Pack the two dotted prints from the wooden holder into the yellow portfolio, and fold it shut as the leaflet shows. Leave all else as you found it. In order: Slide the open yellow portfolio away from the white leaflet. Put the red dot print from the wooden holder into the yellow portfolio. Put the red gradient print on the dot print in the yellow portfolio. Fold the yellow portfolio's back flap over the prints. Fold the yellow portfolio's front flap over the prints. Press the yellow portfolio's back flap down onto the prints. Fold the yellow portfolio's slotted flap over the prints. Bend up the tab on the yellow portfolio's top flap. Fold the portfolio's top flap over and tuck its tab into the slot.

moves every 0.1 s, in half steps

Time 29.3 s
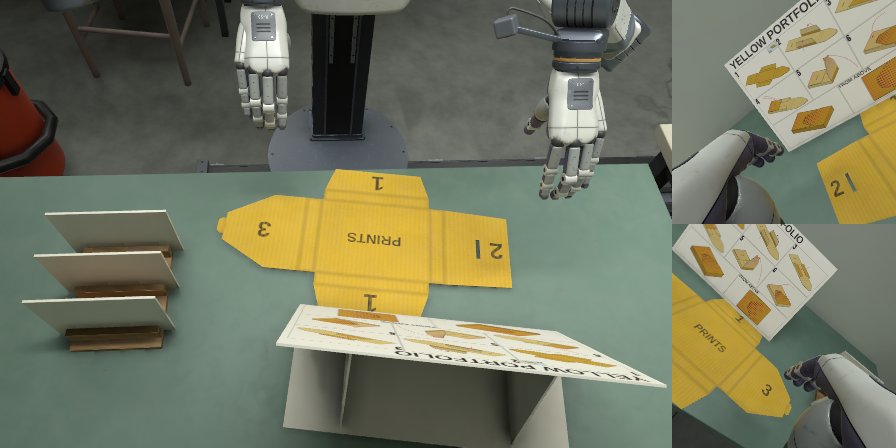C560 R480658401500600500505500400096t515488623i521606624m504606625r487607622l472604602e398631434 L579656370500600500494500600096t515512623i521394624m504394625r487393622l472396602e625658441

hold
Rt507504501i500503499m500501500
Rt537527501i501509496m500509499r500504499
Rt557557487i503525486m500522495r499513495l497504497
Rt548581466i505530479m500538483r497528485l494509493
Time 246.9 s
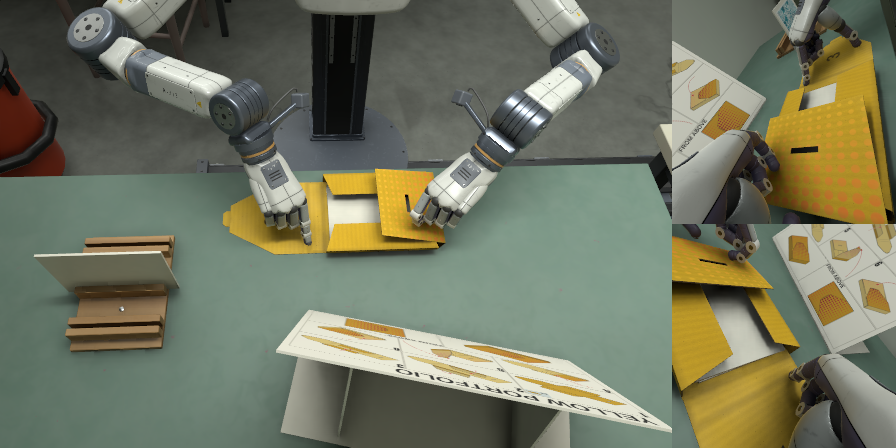C560 R484706373500600500558500418076t515485621i515608623m506544574r490540567l479539560e401669437 L549702372489599491578514561030t516484607i516422607m506456574r490460566l478461560e624679450

L512512497491504513500
L502512496484500521500
L502514496482500524500
L502514496484500525500
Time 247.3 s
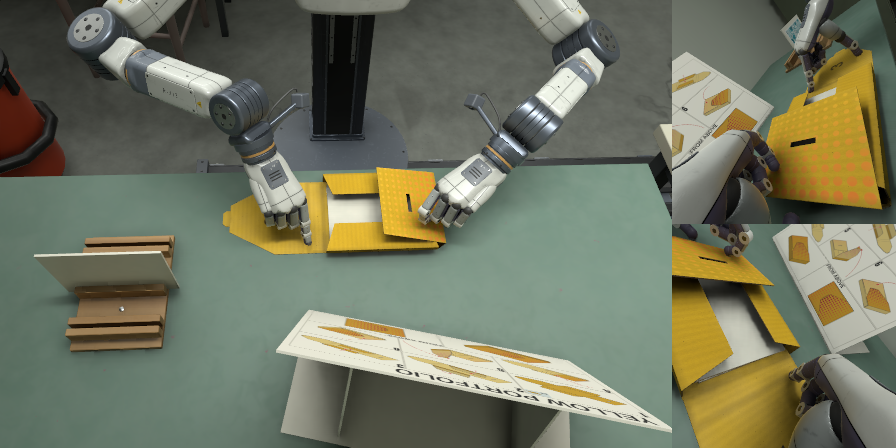C560 R484706373499600500558500418076t515485621i515608623m506544574r490540567l479539560e401669437 L550704372477596482576530558030t516484607i516422607m506456574r490460566l478461560e628683457

L496512496488498517500
L482508494493492509500e501508512
L473504491500488502500
L471502491504486496500
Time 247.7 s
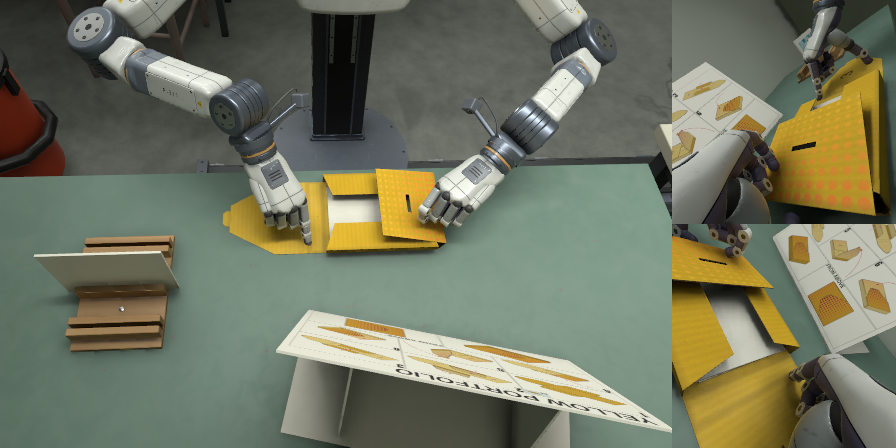C560 R484706373499600500558500418076t515485621i515608623m506544574r490540567l479539560e401669437 L548704372470592475571539559030t516484607i516422607m506456574r490460566l478461560e628685460

L475504490507488493500
L485504491509492491500
L493506491511496489500
L495508493511498489500t500499500
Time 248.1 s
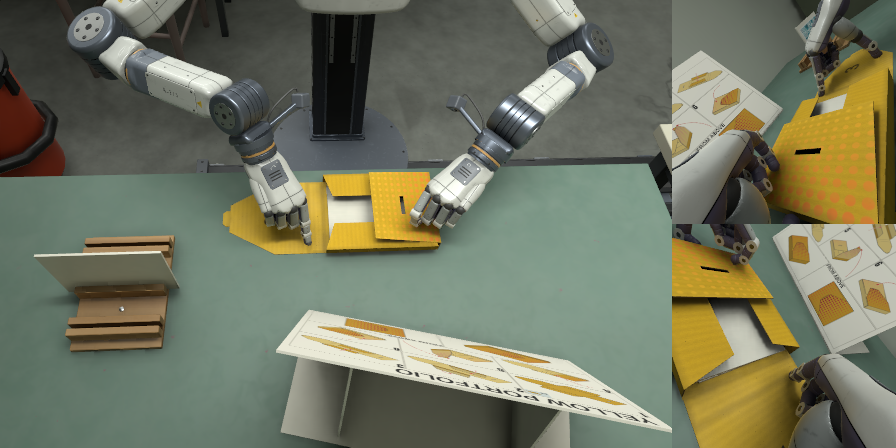C560 R484706373499600500558500418076t515485621i515608623m506544574r490540567l479539560e401669437 L545704372477595478569532565030t516485607i516422607m506456574r490460566l478461560e626685456

L497508494509500493500
hold
L499506494502500498500
Li499500501
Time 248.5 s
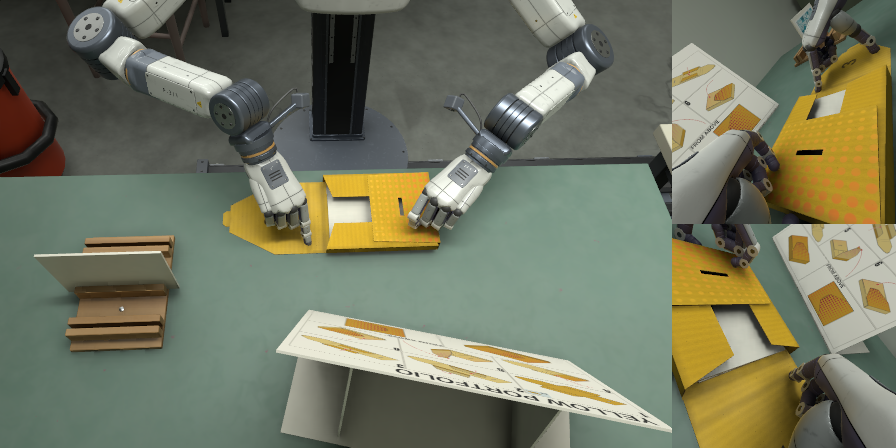C560 R484706373499600500558500418076t515485621i515608623m506544574r490540567l479539560e401669437 L545705372480596482570527566030t515484607i516422607m506456574r490460566l478461560e625684455

hold
Lt501500499
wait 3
Lt502500500
Ri501500500 Li500500499
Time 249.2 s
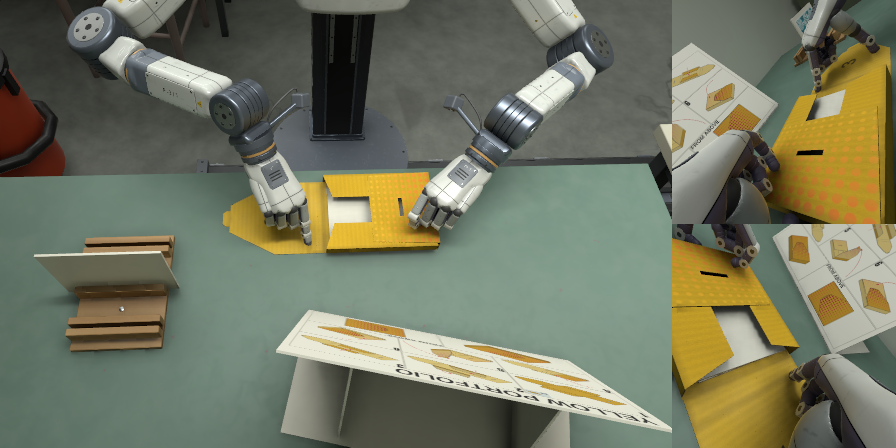C560 R484706373499600500558500418076t515485621i515608623m506544574r490540567l479539560e401669437 L545705372480596481570527566030t516484607i516422608m506456574r490460566l478461560e625684455

hold
hold
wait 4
Li500501501
hold
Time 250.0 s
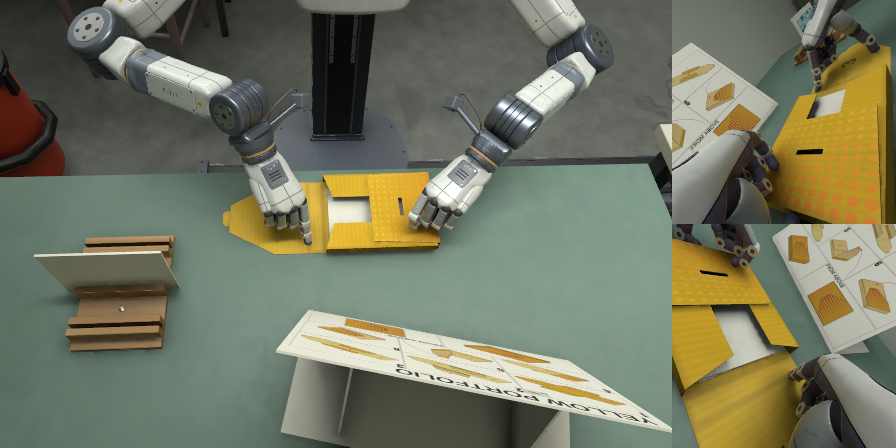C560 R484706373499600500558500418076t515485621i515608623m506544574r490540567l479539560e401669437 L545705372480596482570527566030t516484607i516422607m506456574r490460566l478461560e625684454

hold
hold
hold
Lt502499499
hold
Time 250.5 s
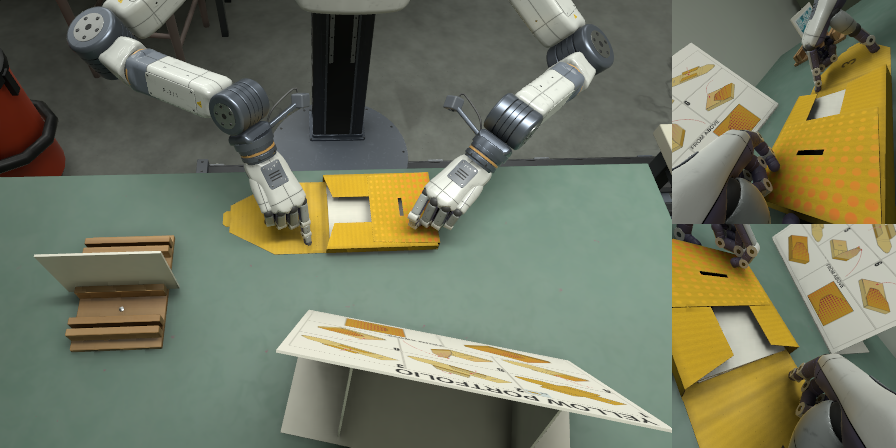C560 R484706373499600500558500418076t515485621i515608623m506544574r490540567l479539560e401669437 L545705372480596481570527566030t516484607i516422608m506456574r490460566l478461560e625684454

hold
Ri500499500
hold
Li500501499
R496540502
R496524502 Lt501500500
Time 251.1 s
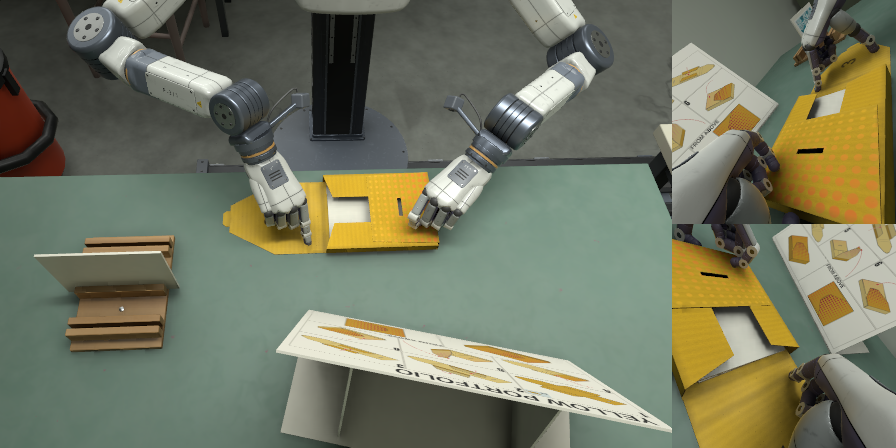C560 R484706373499600500558500418076t515485621i515608623m506544574r490540567l479539560e401669437 L545705372480596481570527566029t516483607i516423607m506456574r490460566l478461560e625684455

R496504502t502512504i500496501
R498482500t501520502i500487502 Lt501501500
R498462500t500521497 Li499499501
R492460499t499513493i500488500
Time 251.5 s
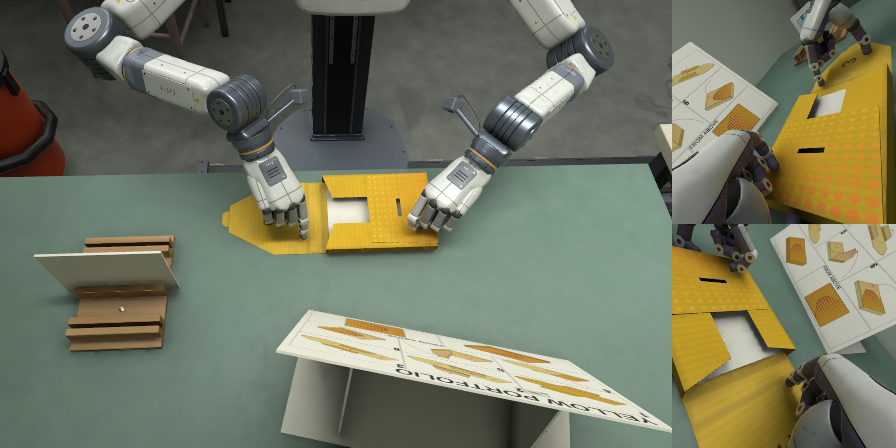C560 R483702373500600500557500418051t516504623i515596625m506544574r490540567l479539560e400668437 L545705371480596482570527566029t517484607i516423607m506456574r490460566l478461560e625684454

R484470500t500511486i500487489e485478505
R466476499500498500500t500505491i501486484 Lt499500500
R450472495500496500500t500505492i501490485
R448476493500490498500t500510494i500494499m500500499r500501499l500501499
